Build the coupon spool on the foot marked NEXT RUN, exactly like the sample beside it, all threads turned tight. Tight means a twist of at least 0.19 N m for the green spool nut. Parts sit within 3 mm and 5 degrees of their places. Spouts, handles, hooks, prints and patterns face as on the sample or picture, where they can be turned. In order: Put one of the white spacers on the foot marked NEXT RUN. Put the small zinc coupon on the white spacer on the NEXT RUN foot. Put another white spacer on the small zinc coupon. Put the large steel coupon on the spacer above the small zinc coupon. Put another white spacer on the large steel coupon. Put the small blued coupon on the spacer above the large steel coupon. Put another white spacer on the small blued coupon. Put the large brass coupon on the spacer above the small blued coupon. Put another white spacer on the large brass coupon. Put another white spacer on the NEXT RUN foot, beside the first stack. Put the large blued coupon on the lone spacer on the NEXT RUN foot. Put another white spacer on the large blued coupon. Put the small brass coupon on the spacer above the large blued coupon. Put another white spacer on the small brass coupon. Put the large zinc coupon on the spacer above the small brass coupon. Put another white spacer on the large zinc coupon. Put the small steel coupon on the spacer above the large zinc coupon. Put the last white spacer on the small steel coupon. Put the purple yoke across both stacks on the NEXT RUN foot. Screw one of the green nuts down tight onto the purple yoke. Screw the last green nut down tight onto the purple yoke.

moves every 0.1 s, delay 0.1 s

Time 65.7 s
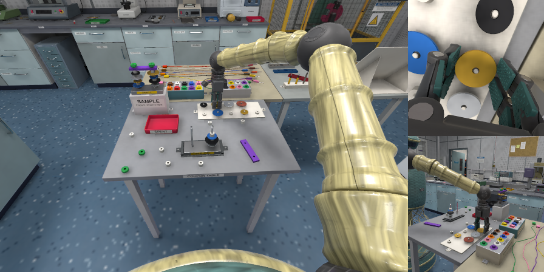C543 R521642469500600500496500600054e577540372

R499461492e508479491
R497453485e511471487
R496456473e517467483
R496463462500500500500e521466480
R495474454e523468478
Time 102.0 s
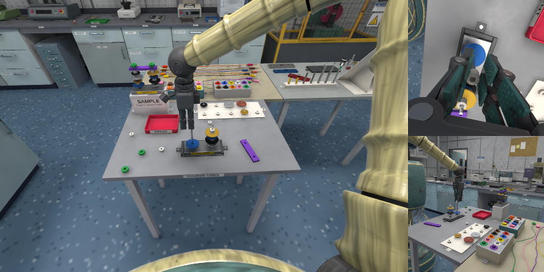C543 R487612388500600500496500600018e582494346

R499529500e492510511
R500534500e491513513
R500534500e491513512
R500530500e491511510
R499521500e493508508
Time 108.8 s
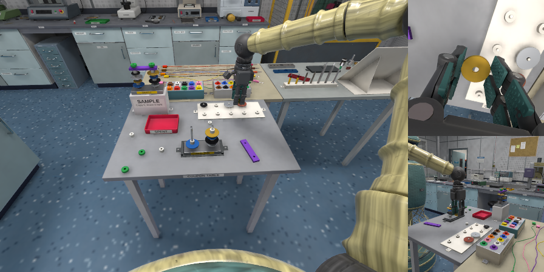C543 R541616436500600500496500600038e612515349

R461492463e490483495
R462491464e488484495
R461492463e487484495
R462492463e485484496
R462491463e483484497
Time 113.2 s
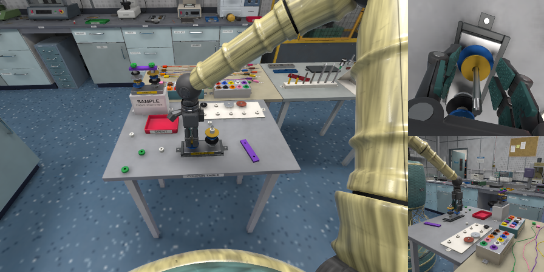C543 R491632388500600500496500600053e580501352

R500476500
R498461499
R493455499e509486486
R477467498e491491495
R460487497499500500482e469496505
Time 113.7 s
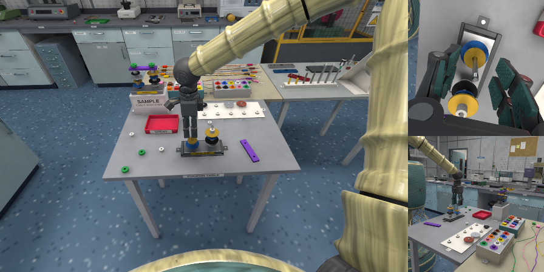C543 R489617388500600501496499600053e583495347

R449505497e454502511
R449517496e451508514
R453525496e451512515
R457530497e453515515
R464534497e460517514
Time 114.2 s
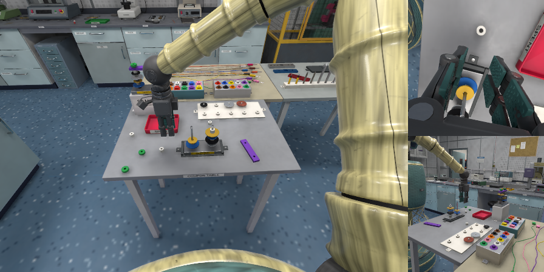C543 R466619387500600500496500600035e561497353

R472535498e467518512
R485528499e479514509
R495520499e490510506
R499510500
hold
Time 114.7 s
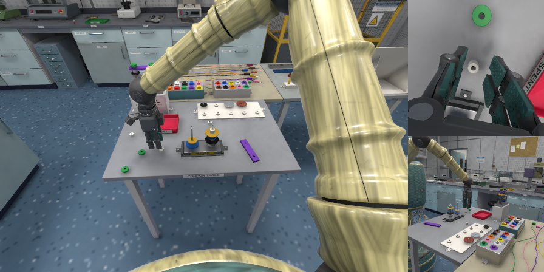C543 R454635386500600500496500600035e546505358

hold
hold
R501508500
R501515500
R500517500
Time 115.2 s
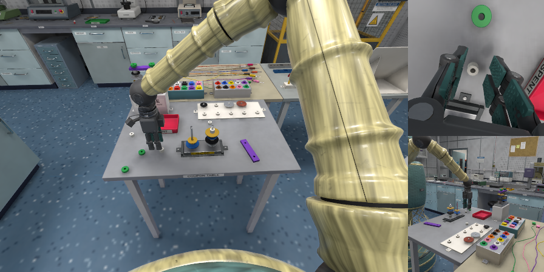C543 R454637386500600500496500600035e545506359

R500513500
R501508499
R500504499
R500501500
hold
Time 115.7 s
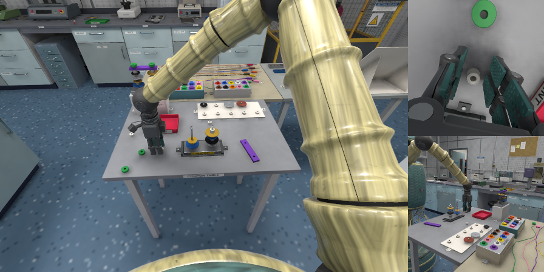C543 R454643386500600500496500600035e543508360

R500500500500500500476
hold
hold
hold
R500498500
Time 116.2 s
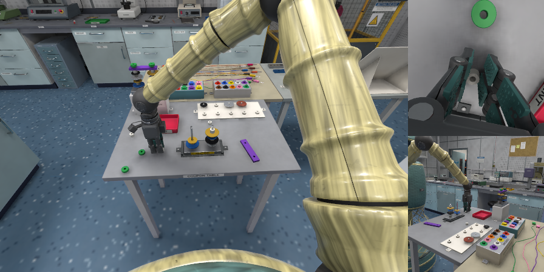C543 R454643386500600500496500600018e543508360

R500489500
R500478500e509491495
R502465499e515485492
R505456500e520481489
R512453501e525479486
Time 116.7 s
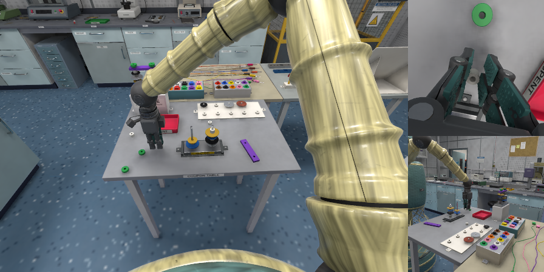C543 R454634386500600500496500600019e546504358

R519455501e530481486
R528461501e536483486
R535467502e540486486
R540475503e542490487
R544480504e543493487
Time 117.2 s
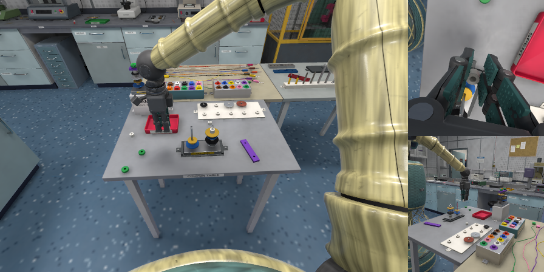C543 R466612387499600500496500600018e564494350

R543488504500500499500e540496489
R538495503e534499491
R524504501e520502496
R512509501
hold
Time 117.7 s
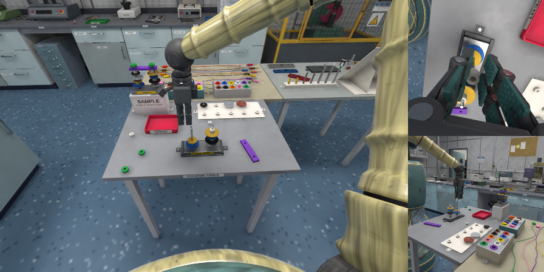C543 R486607388499600500496500600018e583493345

R500502500
hold
hold
hold
R500501500
R500503500
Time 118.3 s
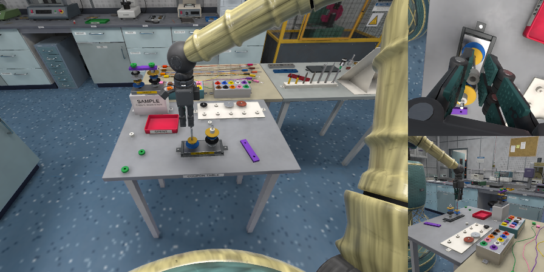C543 R487609388500600500496500600018e584493345

R500504500
R500505499
R500505499
R500505500
hold
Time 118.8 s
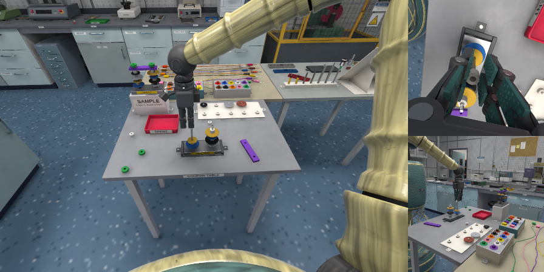C543 R487611388500600500496500600018e583494346

hold
hold
R500510500
R499522500
R499531500e491511511
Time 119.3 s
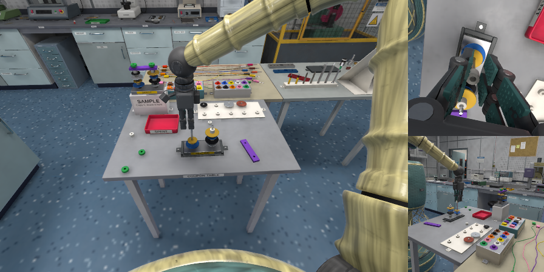C543 R487613388500600500496500600018e582495347

R499533500e491513513
R500526499
R500517499500500500517
R500508500
hold
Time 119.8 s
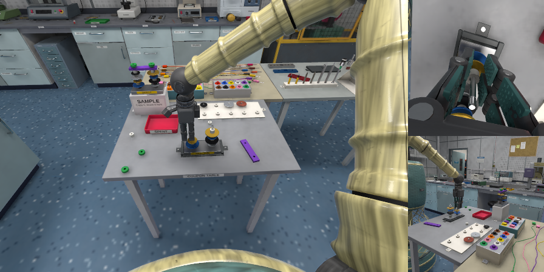C543 R487628388500600500496500600018e578500352

hold
R500497499
R499487499
R500474500501500500532
R501459502e515487486
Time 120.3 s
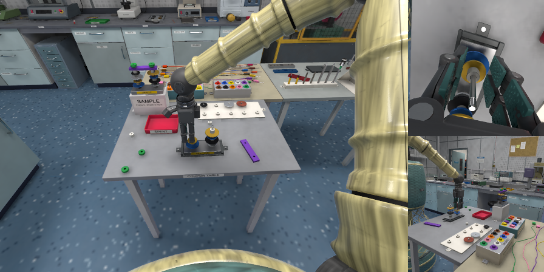C543 R487626388500600500496500600035e578499351

R503450504
R510453515
R517462527499500500500
R523480538e520509501
R527497545e516516508
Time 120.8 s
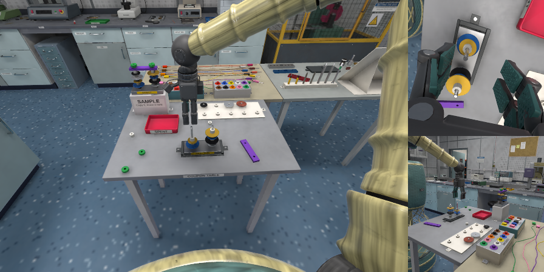C543 R491604395500600501496499600067e587493344

R529509547e512519511
R528513546e509520512
R528514545e507520512
R528515546e506521513
R528515546e504521513
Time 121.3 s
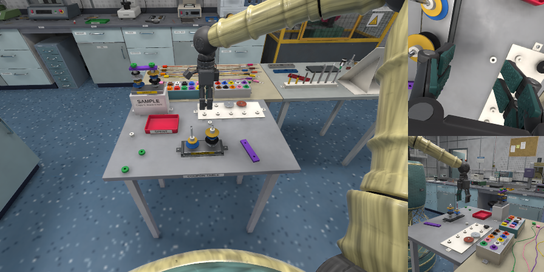C543 R506606418500600499496501600067e594503349

R528515545e502520513
R528515545e501521513
R527515545e499522514
R527515545e497523514
R527515545e495524514
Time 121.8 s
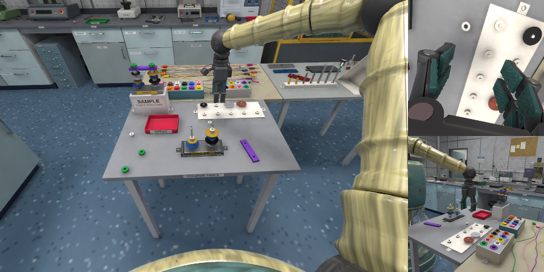C543 R522614443500600499496501600067e595516357

R527518544e493526515
R525522543e491528516
R522528537e491529516
R517532528e491527514
R509527516e494520509
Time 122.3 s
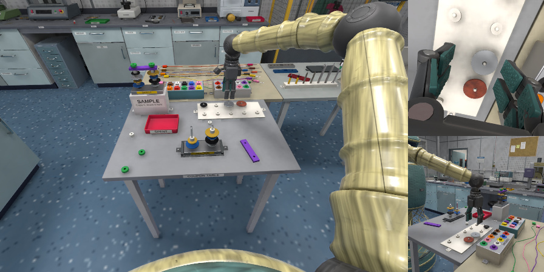C543 R536625466499600499496501600067e591530365

R502520507
R499510502
hold
hold
R499499499
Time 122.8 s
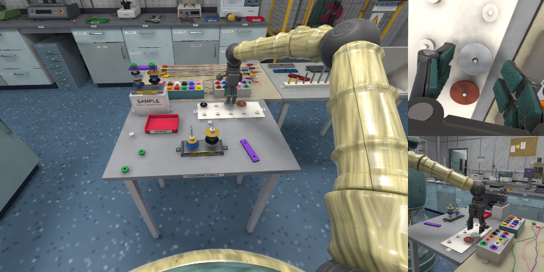C543 R539634470500600500496500600067e589537368

hold
hold
hold
R499499499
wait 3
R499507499
R499515498
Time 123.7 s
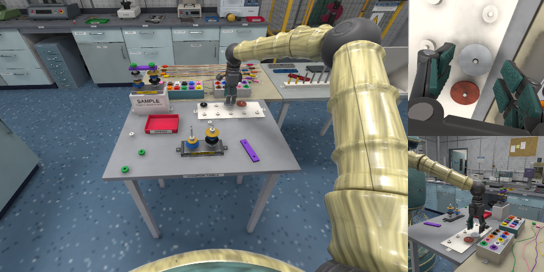C543 R539634470500600500496500600067e589536368

R499517499
R499513500
R499508499
R500504499
hold
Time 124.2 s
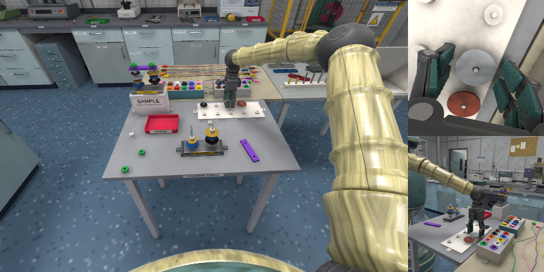C543 R538641470500600500496500600067e589539369

R500500500500500500479
hold
hold
hold
R499497499
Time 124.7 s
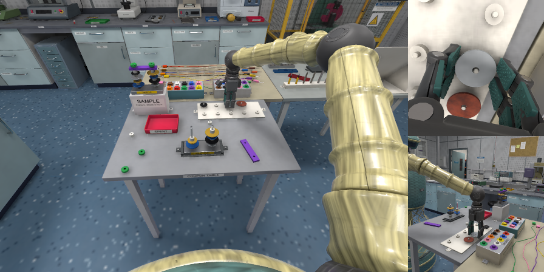C543 R539642470500600500496500600054e589539370

R499487499
R499474498500500500490
R496461492e507480491
R491453485e509474488
R485456475e509470485
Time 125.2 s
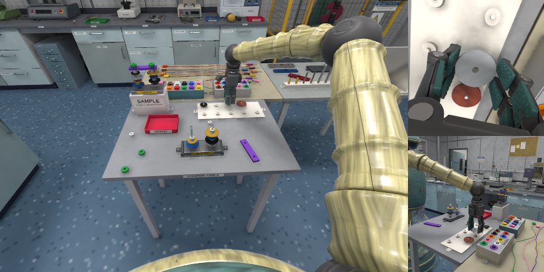C543 R538632468500600500496500600054e590534367

R480465466e509469483
R476476459e509472484
R474484455e508475484
R473489453e506477485
R472491452e504479486
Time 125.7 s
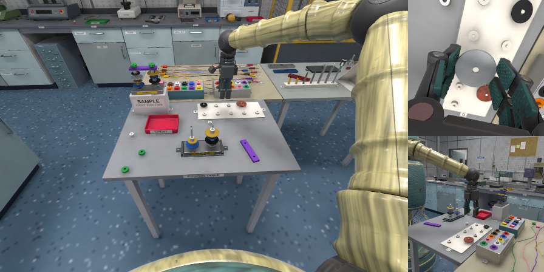C543 R527616450500600501496499600053e595519359

R472491453e502480488
R472492452e500481488
R472492453e498481488
R472492453e496482489
R472491453e495482489
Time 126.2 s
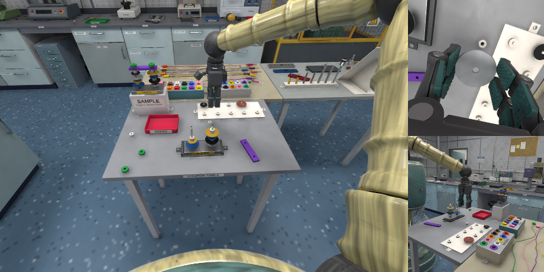C543 R513611425500600501496499600053e596507351

R472492452e493482490
R472493452e491482490
R472495453e489483491
R474499456e487486493
R477503462e487489496
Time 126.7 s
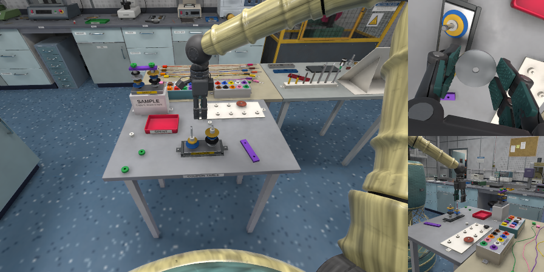C543 R498608400500600501496499600053e591497346

R484508473e489495500
R491511486
R497508495
R499503499
hold
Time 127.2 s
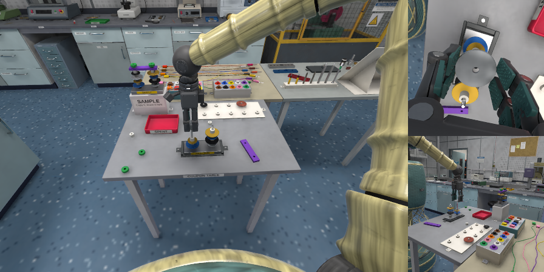C543 R491611388500600500496500600053e586494345

hold
hold
R500501500
R500502501
R500504501
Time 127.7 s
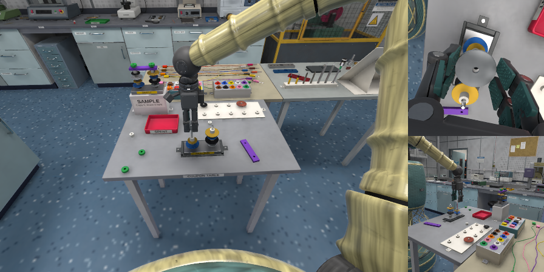C543 R491612388500600500496500600053e586495345

R500505500
R500505499
R500504499
hold
hold
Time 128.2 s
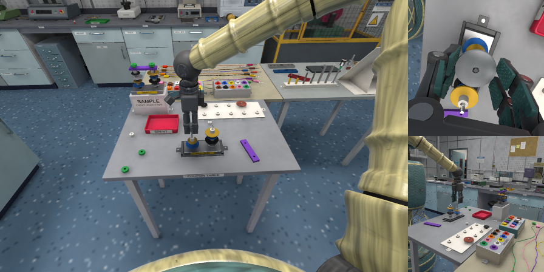C543 R491615388500600500496500600053e585495346

hold
R499499500
R499501500
R500508500
R500516500
R500523500e494509509
R500525500e494510510
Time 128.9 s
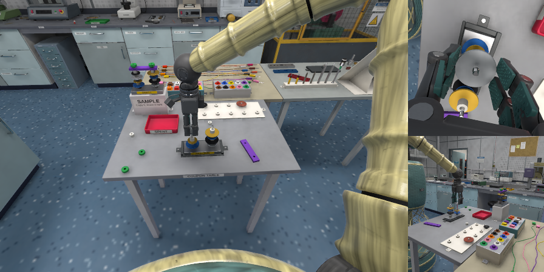C543 R491618388500600500496500600053e584496348

R500519500e495507507
R500512499501500500513e496504504
R500506499
hold
hold
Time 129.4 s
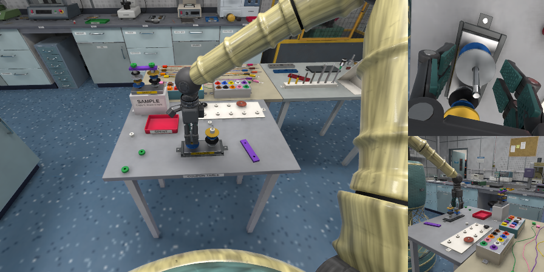C543 R491627388500600501496499600067e582500351

R499498500
R499493500
R500486500
R500475500
R501468502500499500500
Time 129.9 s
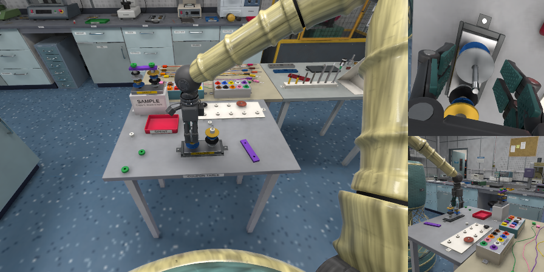C543 R491624388500600501496499600067e582498350

R505469512500492500500e517500494
R511477522500485500468
R515490531499482500500
R516499534500481499500
R515505535500481499500
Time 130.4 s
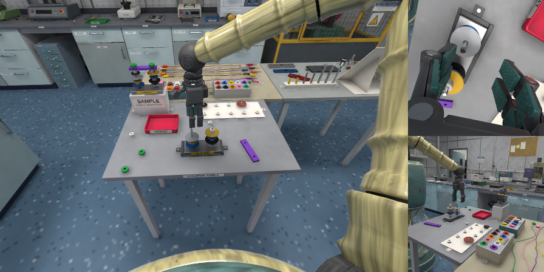C543 R495611397499600500477500597055e591499348

R515508534500482500500e511523513
R515512533501482500500e510524513
R515515533501481500500
R513518531501481500500
R512521529501481500500
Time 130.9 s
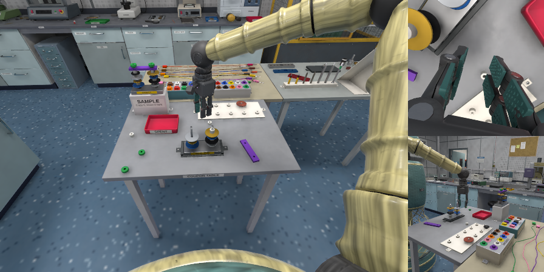C543 R503616415500600500445500584035e596512354

R511526524501481499500
R509529519500481499500e501524512
R505528512501482500500e502523511
R503525507501482500500e502519508
R501517503501481500500
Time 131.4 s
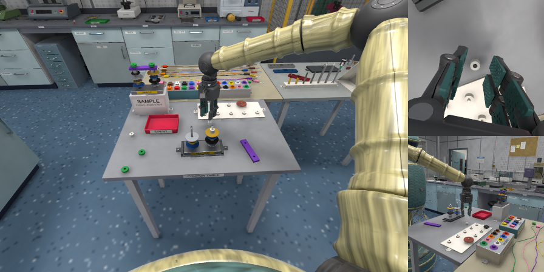C543 R509630427500600500419500559035e597524361

R500511500500482500500
R500504500500489500500
R500501500
hold
hold
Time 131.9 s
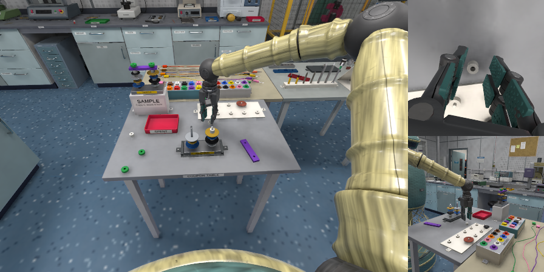C543 R509635428500600500408500538035e597528362

R500508499
R500515499
R500517500
R500512500
R500508499
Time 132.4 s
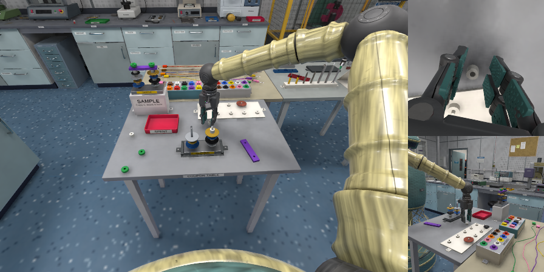C543 R509641428500600500408500538035e596530363

R500504499
hold
hold
R499500500500500500476
hold
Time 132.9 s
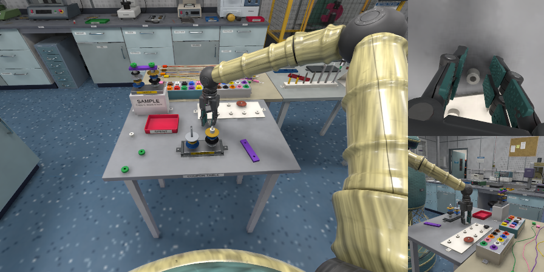C543 R509643428500600500408500538035e596531364

hold
hold
R500498499
R500491499e505499498
R500482500500502500500
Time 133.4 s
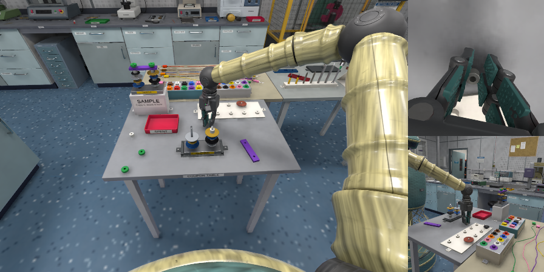C543 R509643428500600500408500538018e596531364

R499470499500508500500
R498462496500515500500
R495457491500518500500e502476488
R492459486500519500500e501476488
R489464480500519500500e498475487
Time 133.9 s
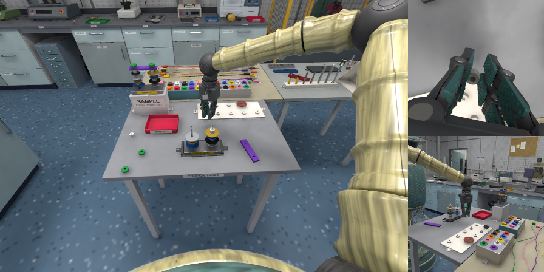C543 R509627426499600500416499555018e598523360

R486469475499519500500e496475487
R483474469499518500500e494476488
R481479466499518500500e492475488
R480484464500519500500e490476489
R479486464500519500500e489477489
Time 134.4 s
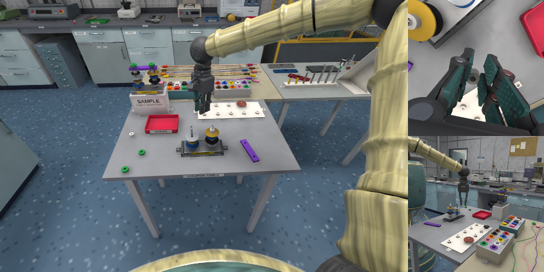C543 R501611412500600500440499580018e596509353

R479489463499519500500e486478489
R479492463499519500500e485479489
R481496467499518500500
R484501472499518500500
R490506483499519501500
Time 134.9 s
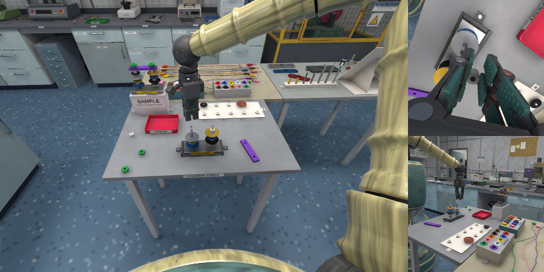C543 R490606393500600501472499596018e588497347

R495508492500518501500
R499505497500511500500
R500502499
hold
hold
